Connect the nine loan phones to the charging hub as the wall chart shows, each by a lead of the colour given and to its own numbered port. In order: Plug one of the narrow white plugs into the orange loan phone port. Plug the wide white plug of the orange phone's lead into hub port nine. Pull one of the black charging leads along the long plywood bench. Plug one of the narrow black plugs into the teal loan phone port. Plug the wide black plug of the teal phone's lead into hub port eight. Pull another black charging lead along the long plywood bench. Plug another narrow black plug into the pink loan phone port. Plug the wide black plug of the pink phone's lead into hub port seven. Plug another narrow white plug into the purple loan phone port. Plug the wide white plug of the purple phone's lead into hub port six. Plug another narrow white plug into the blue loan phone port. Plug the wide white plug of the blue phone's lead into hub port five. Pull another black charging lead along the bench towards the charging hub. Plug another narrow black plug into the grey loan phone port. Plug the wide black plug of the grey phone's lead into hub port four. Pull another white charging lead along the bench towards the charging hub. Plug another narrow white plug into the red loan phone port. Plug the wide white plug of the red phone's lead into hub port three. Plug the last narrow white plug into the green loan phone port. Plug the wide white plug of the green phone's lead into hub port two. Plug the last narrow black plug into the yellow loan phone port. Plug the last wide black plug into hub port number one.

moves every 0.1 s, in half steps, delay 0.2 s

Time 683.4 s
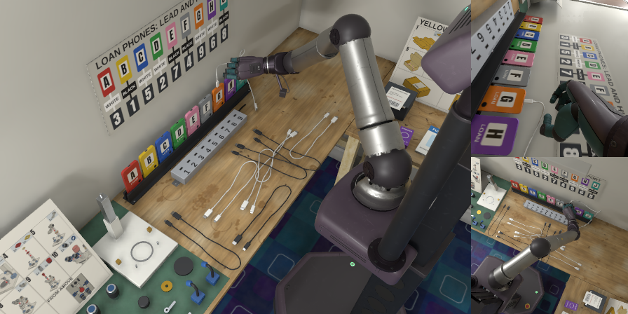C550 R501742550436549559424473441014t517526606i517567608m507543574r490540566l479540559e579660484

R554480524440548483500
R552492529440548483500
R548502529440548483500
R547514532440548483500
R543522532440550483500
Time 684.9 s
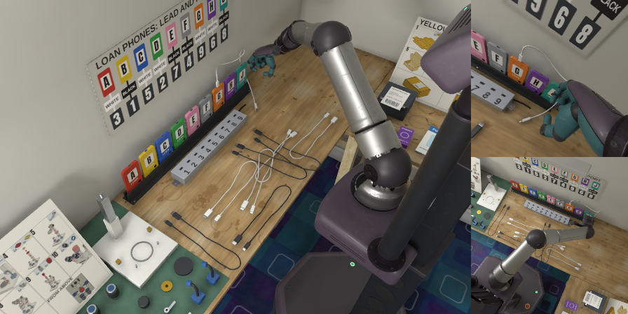C550 R528756564490599487417499556014t517526606i517567608m507543574r490540566l479540559e566663481

hold
R502498498500500500500
R500498498500492500500
R497498496502478500500
R493508495504458497500
R491528494506440497500
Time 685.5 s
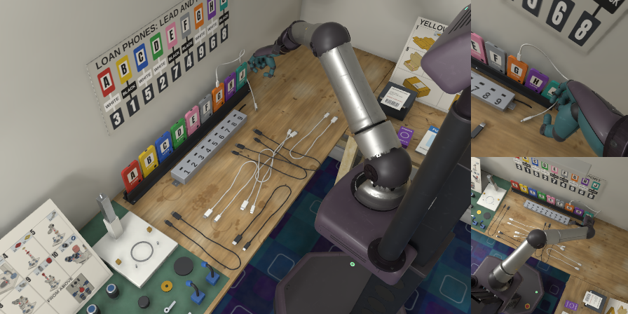C550 R528757565490599486417500556014t517526606i517567608m507543574r490540566l479540559e566664482

R490554492507428497500
R490572490508424498500
R490584488508424500500
R490594488508428500500
R491596487506438501500e510616541
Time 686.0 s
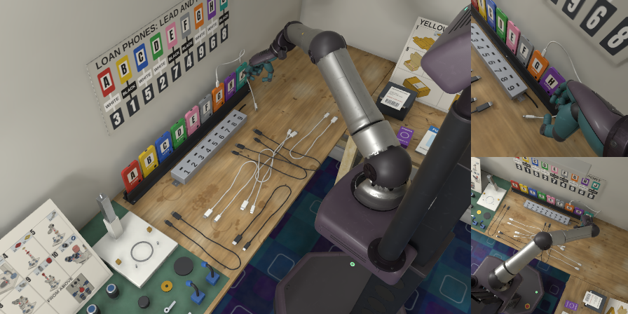C550 R527766564498599488401500516014t517526606i517567608m507543574r490540566l479540559e567675489

R496592489504458501500
R500570492502476502500
R501540494
hold
hold
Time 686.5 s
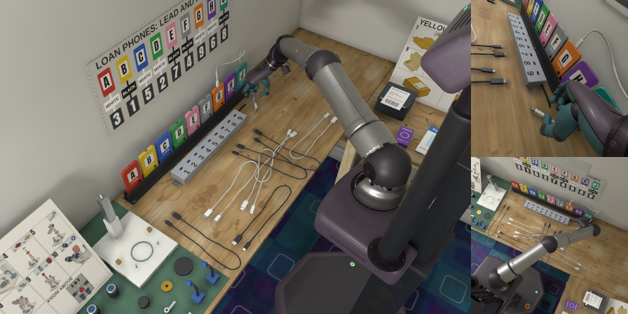C550 R525783562502600491402500481014t517526606i517567608m507543574r490540566l479540559e568695496

hold
hold
R499522496500504500500
R499542494500508500500
R501552494
R501546494
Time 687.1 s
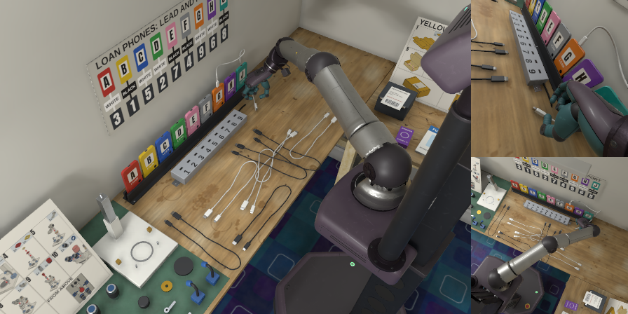C550 R525786562501600491402500481014t517526606i517567608m507543574r490540566l479540559e569698497

R501536496
R502530498
R502524498
R502518498
R500510498
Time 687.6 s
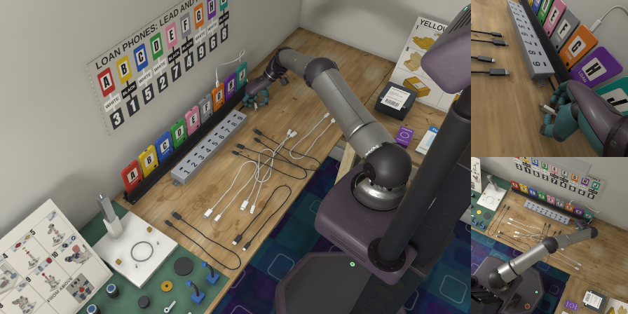C550 R525795561501600491401500484014t517526606i517567608m507543574r490540566l479540559e568703497

hold
hold
hold
Rm499500500
Rt500505501i500495500
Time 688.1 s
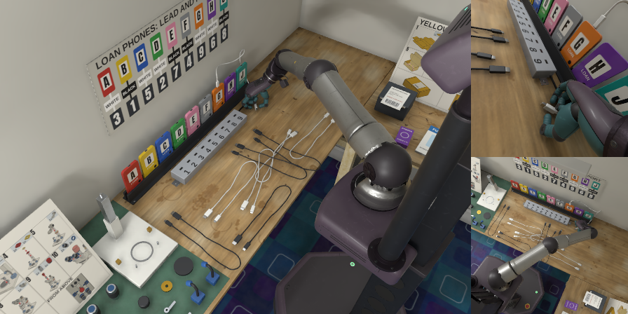C550 R525797561501600491401500484014t517526606i517567608m507543574r490540566l479540559e568705498

Rt500505500
Ri500495500
Rt500502500i501495500
Ri501495500
Rt500498500i501495500
Rt500496500i500495500
